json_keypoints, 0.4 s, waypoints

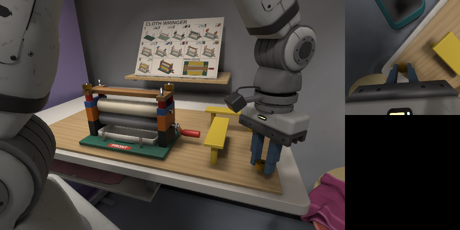R 420 -212 56, 0 1 -100, 43 90 1, 24. Camera 41 -282 299, 73 58 -36, 62 -79 -2
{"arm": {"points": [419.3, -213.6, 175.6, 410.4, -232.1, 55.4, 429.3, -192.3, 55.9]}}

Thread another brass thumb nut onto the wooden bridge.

{"arm": {"points": [419.7, -213.7, 209.4, 412.8, -227.8, 89.2, 427.5, -196.9, 89.6]}}
